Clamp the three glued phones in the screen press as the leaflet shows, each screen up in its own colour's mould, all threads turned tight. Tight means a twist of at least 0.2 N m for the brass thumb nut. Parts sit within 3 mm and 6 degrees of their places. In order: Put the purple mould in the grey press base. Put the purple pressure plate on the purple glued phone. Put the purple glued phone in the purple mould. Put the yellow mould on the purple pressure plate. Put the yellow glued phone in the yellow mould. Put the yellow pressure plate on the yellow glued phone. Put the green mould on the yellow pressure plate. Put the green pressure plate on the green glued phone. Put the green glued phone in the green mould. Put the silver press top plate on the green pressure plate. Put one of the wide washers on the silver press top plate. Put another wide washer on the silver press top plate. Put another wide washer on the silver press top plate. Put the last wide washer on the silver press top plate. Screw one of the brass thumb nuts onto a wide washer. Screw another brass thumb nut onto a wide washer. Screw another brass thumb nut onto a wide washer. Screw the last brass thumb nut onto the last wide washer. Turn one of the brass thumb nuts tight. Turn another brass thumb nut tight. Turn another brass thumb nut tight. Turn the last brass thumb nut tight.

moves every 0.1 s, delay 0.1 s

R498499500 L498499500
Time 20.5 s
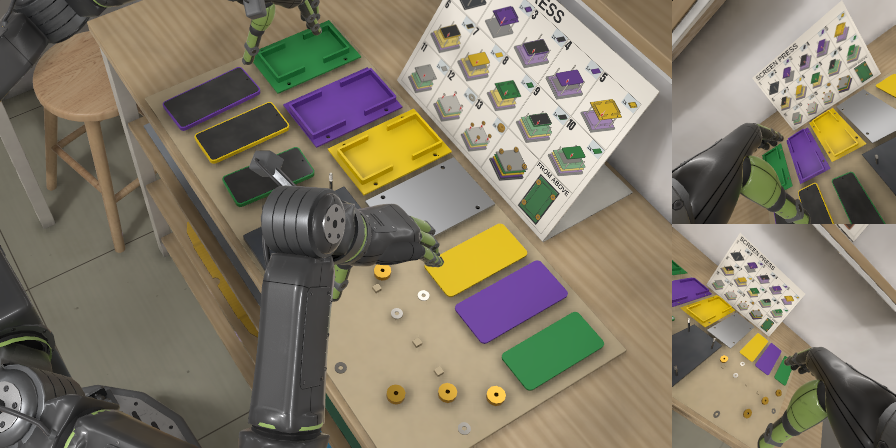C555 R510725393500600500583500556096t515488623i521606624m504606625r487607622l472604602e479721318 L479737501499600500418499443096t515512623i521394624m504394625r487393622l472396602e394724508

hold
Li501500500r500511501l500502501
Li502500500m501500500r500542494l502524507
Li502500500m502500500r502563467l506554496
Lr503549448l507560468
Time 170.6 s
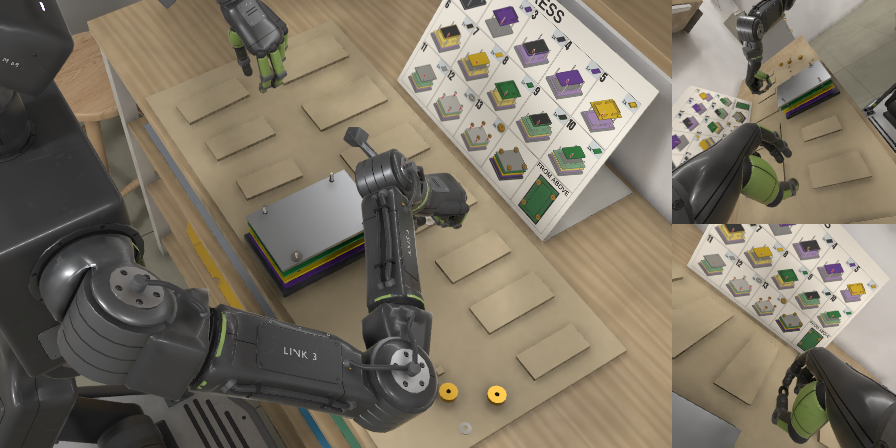C555 R535785452500600500586500552004t518532607i518560608m507544567r490542560l478540554e513737361 L466769515500600500429500570030t515475625i524431626m506430626r490460566l479461560e376720530

R493477498500485500500l500500501
R491488498500481500500
R490495498500478500500m500500501r500500501l500500501
R490499498500478500500
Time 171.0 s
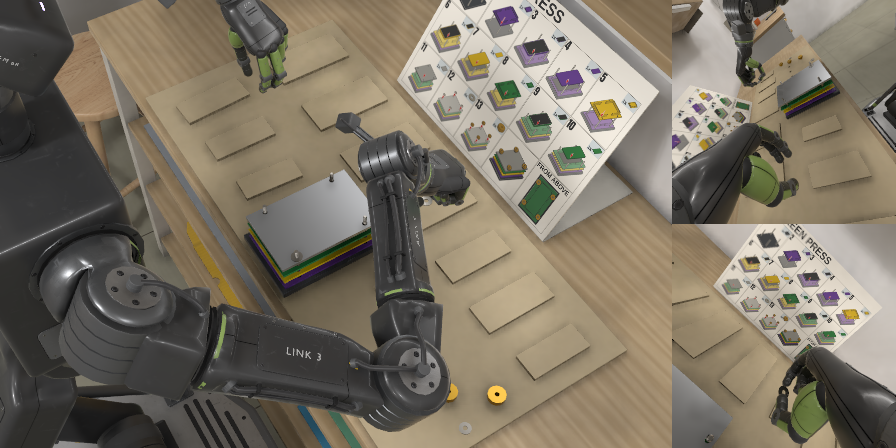C555 R533772452500600500574500567005t518532606i518560608m507544570r490541562l479540556e515732358 L466770515500600500429500570030t515475625i524431626m506430626r490460566l479461560e376720530

R489499498500478501500
R488499499501477501500
R490499498501477500500
R490499498501477500500
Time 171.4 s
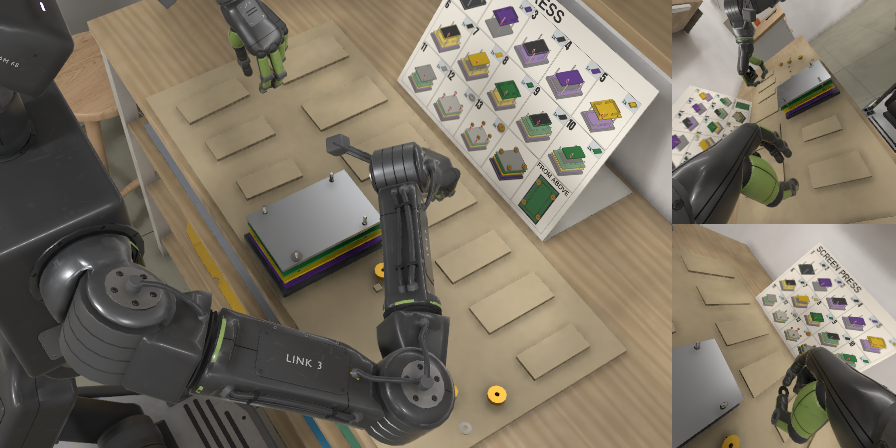C555 R529772452500600499551501586005t518532606i518560608m507543570r490541563l479540557e516730354 L466770515500600500429500570030t515475625i524431626m506430626r490460566l479461560e376720530

R489499498501477500500e503492497
R489499498500477500500
R490499498500477500500
R489499499501478500500
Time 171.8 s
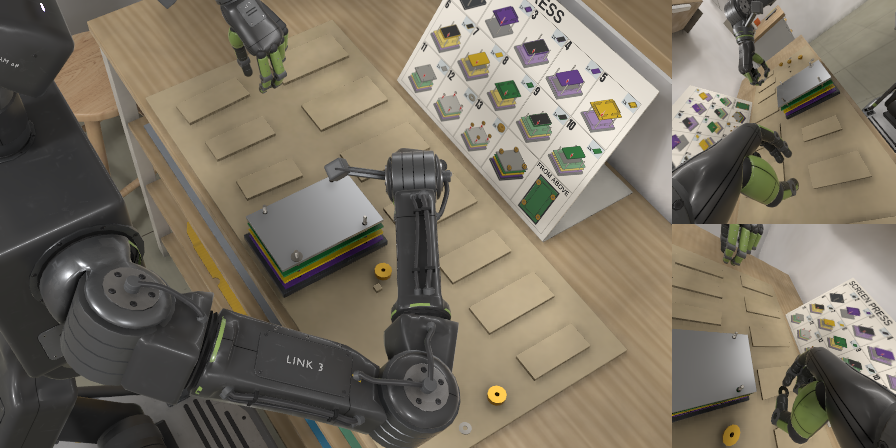C555 R524772451500600500513500599005t518532606i518560608m507543570r490541563l479540557e517727352 L466770515500600500429500570030t515475625i524431626m506430626r490460566l479461560e376720530

R489499498501478500500
R489499498500477500500
R489499498500477500500
R490499498500477500500
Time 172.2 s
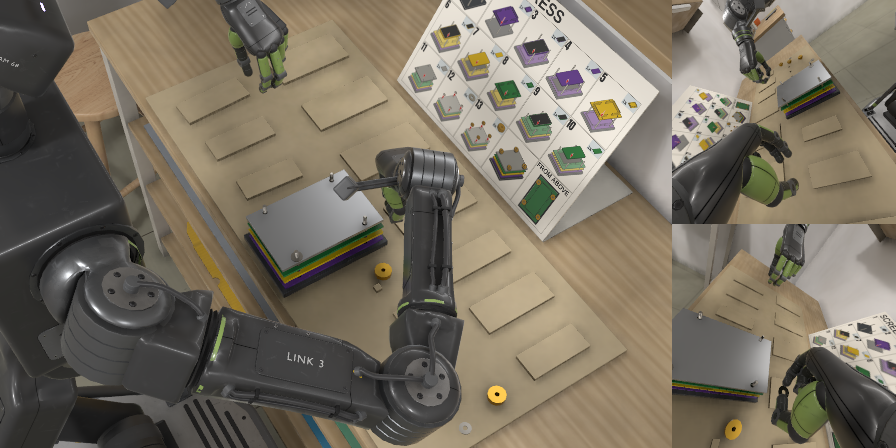C555 R519772451500600500479500598005t518532606i518560608m507543570r490541563l479540557e517727354 L466770515500600500429500570030t515475625i524431626m506430626r490460566l479461560e376720530

R490498498500477500500
R489498499500477500500
R489499499500477500500
R490501498500478500500
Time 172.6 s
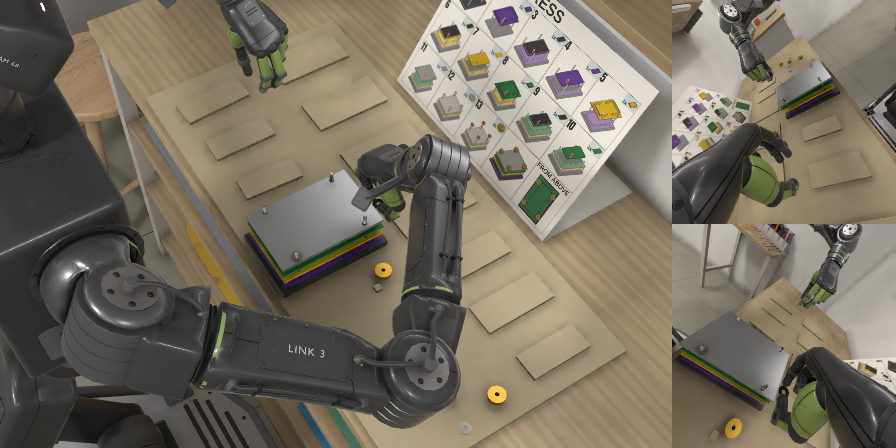C555 R514772451500600500446500584005t518532606i518560608m507543570r490541563l479540557e517727359 L466770515500600500429500570030t515475625i524431626m506430626r490460566l479461560e376720530

R490503498500480500500
R493507498500485500500
R496510498500492500500
R498508498500497501500
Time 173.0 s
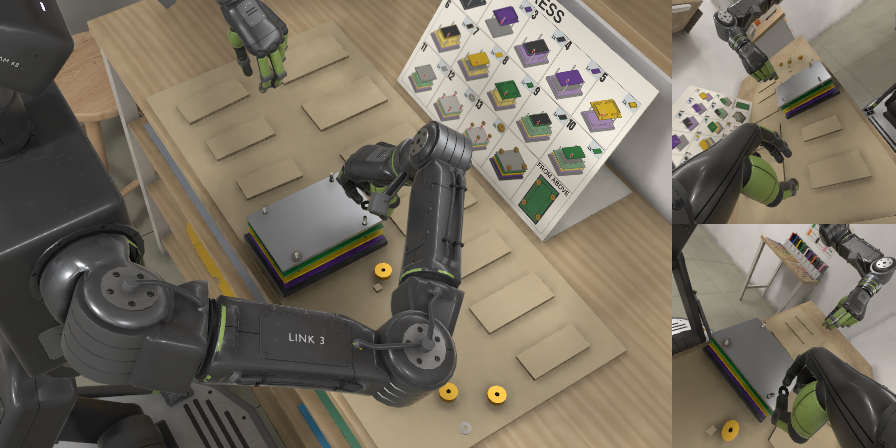C555 R510774451500600500424500565005t518532606i518560608m507543570r490541563l479540557e517728365 L466770515500600500429500570030t515475625i524431626m506430626r490460566l479461560e376720530

hold
hold
hold
hold
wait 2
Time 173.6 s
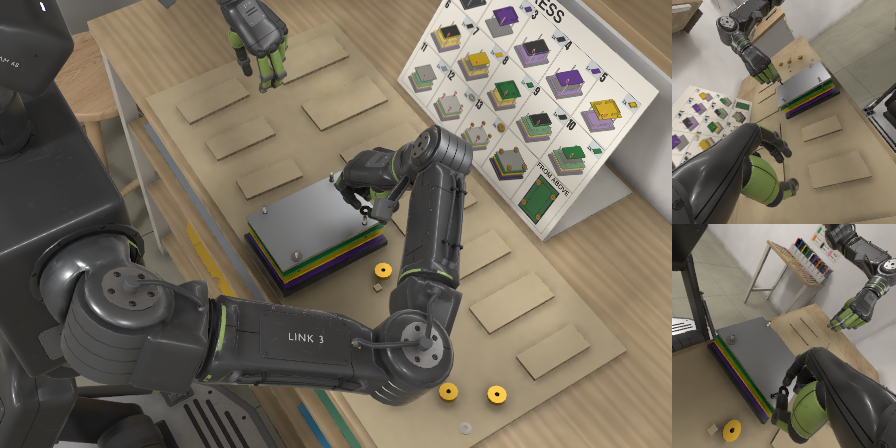C555 R510776451499600500422499563005t518532606i518560608m507543570r490541563l479540557e516729365 L466770515500600500429500570030t515475625i524431626m506430626r490460566l479461560e376720530

hold
hold
hold
R500499498
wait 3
R499501497501500499500t500503499i501496498
R499503496i501495498m500500498r500501498l500500498
R499504497500500499500m500500497r500500497
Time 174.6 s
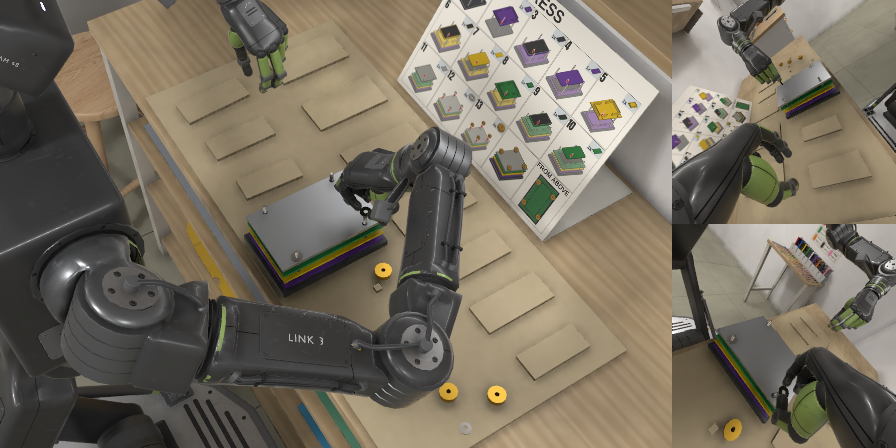C555 R510776450500600500422500563005t518532606i518559608m507543570r490541563l479540557e516730365 L466770515500600500429500570030t515475625i524431626m506430626r490460566l479461560e376720530

R499505498t500504498m500500497r500500497l501501498
R499504499m500500497r500500497l501501498
R500502500
R500501500
